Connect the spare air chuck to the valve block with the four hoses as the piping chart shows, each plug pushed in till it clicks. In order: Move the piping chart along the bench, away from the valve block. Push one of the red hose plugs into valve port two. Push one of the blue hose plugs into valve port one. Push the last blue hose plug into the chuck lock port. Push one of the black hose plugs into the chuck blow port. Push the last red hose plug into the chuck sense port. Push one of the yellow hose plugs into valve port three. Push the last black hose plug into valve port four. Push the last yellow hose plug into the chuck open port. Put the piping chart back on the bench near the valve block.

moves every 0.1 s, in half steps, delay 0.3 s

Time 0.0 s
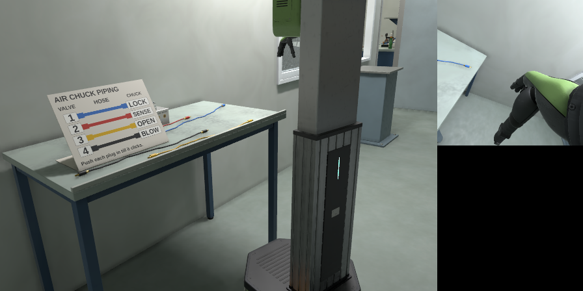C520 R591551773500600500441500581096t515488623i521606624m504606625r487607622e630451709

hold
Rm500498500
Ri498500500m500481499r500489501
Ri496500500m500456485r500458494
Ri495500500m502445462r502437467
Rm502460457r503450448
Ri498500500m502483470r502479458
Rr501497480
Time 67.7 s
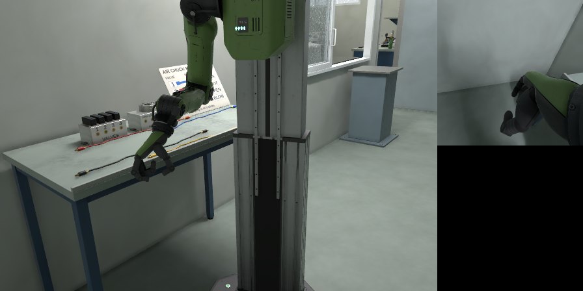C520 R454606474529587459408515465023t516521606i517573608m506544575r490540566e479562575

E397499
E432500
hold
hold
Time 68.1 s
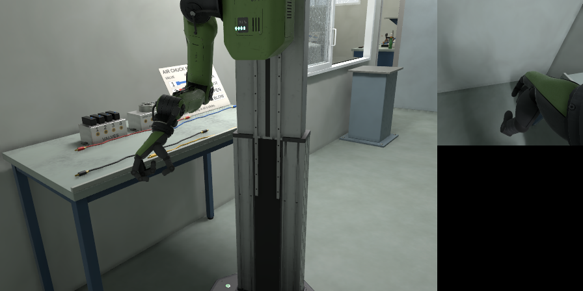C520 R454606474529587459408515465023t516521606i517573608m506544575r490540566e479562575

hold
hold
hold
hold
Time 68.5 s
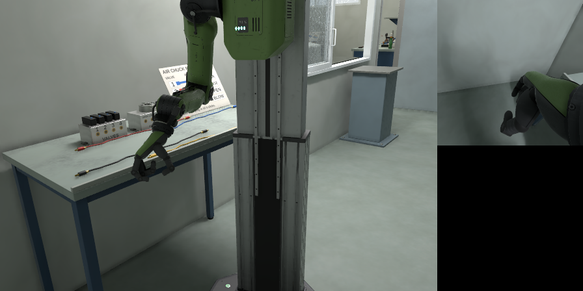C520 R454606474529587459408515465023t516521606i517573608m506544575r490540566e479562575

hold
B501500496
B504500488
B508500476
B511500463
B514499451
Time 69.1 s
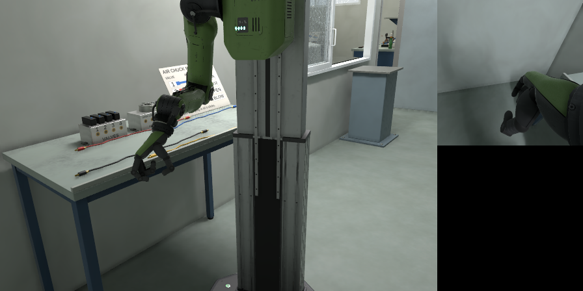C520 R453606474529587459407515466023t516521606i517573608m506544575r490540566e480562575

R498500501 B517499442
R499500503 B521499434
B523498427
B524498421
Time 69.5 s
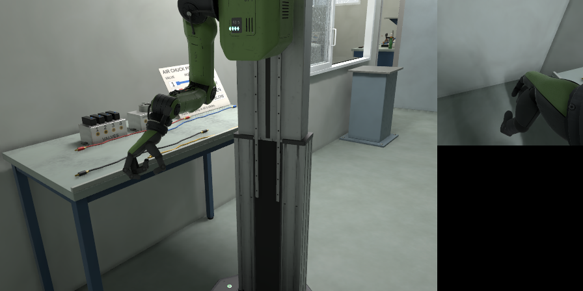C520 R447606477525587457405515474023t516521606i517573608m506544575r490540566e482562576

B525498418
B526498416
B526498415
B526498416
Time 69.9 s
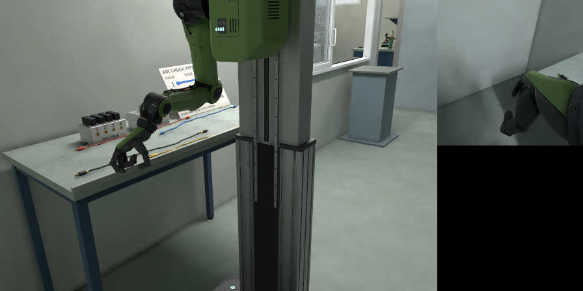C520 R431606490515587452401515496023t516521606i517573608m506544575r490540566e487562578

B525498420
B523498425
B521498433
B518498442
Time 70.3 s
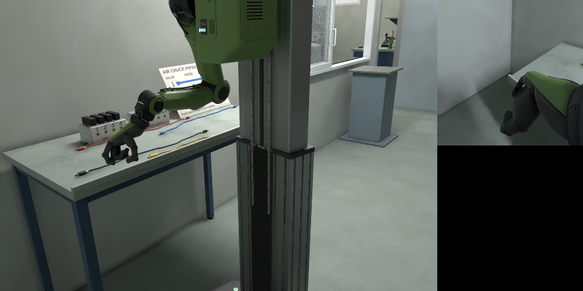C520 R419606506503587450403515520023t516521606i517573608m506544575r490540566e494562578

B515499451
B512499462
B509499473
B505499485
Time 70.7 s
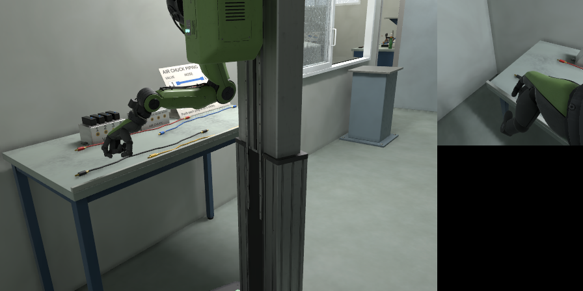C520 R412606520494587450408515537023t516521606i517573608m506544575r490540566e499562577

R499500497
hold
hold
hold
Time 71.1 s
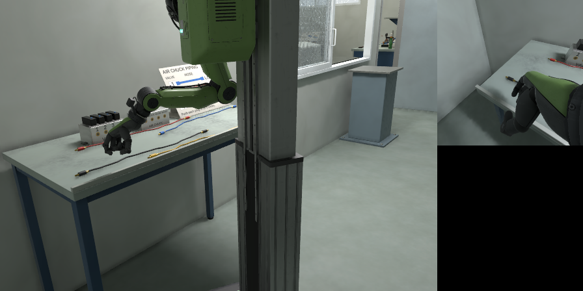C520 R410606526491587451411515544023t516521606i517573608m506544575r490540566e502562576

hold
R483502521503504499500 B500500500
R466504541507510499500
R448506564512514499500
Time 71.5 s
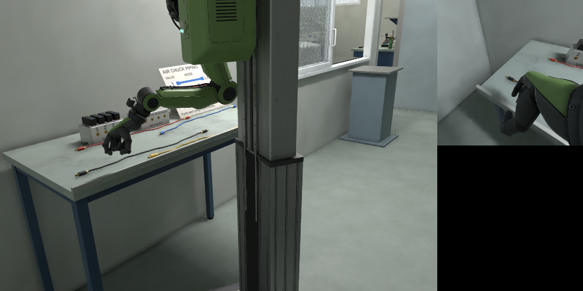C520 R410606525491587451411515543023t516521606i517573608m506544575r490540566e501562576

R435508577514518498500
R429508585516520499500
R429506585515522501500
R431506586515524501500
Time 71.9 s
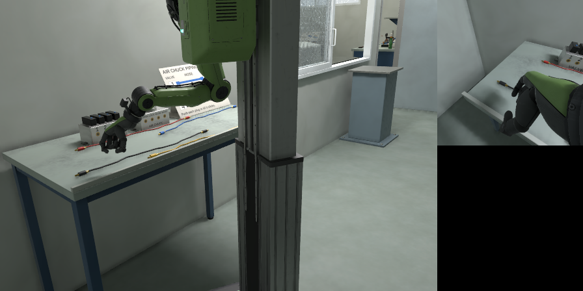C520 R402607535488589456415513550023t516521606i517573608m506544575r490540566e494561582

R428504587513526502500
R428506587513526502500
R428506587513528502500
R428504587511528501500
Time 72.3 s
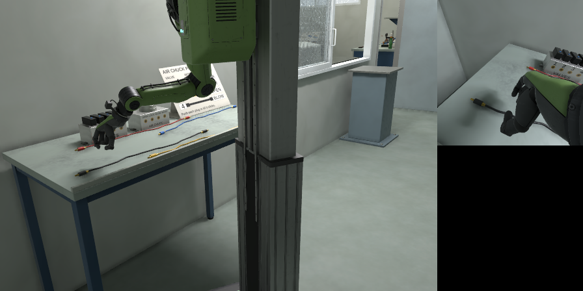C520 R388609552482593468424508564023t516521606i517573608m506544575r490540566e481558591

R431504586511530501500
R431504586508530502500
R430504588506532501500
R430504588504532502500
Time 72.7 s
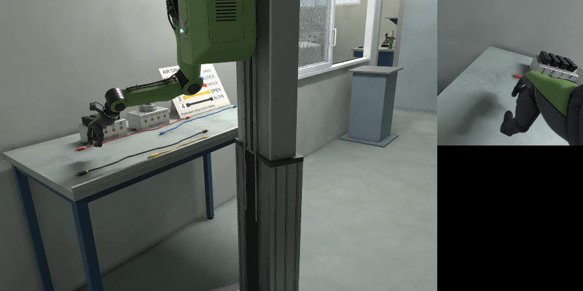C520 R373611570476595479438502578023t516521606i517573608m506544575r490540566e468556593

R430506588502532501500
R433516585499532502500
R440526577496528500500
R464536551494520499500
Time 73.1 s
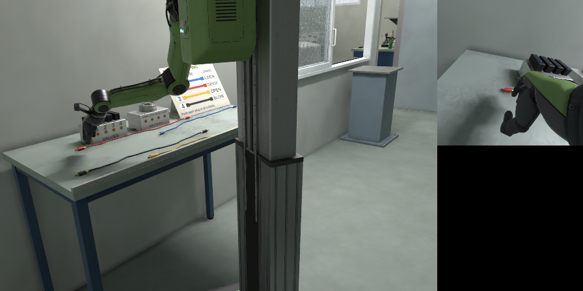C520 R359613588472595488457499590023t516521606i517573608m506544575r490540566e456555591

R487538522494510499500
R502526505
R504508502
hold
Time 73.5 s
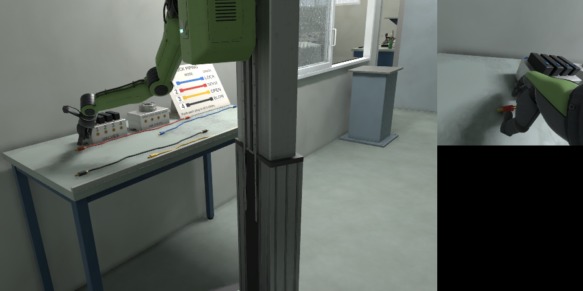C520 R348619600471595490473502596023t516521606i517573608m506544575r490540566e442554584

hold
hold
R501504503
R503506508
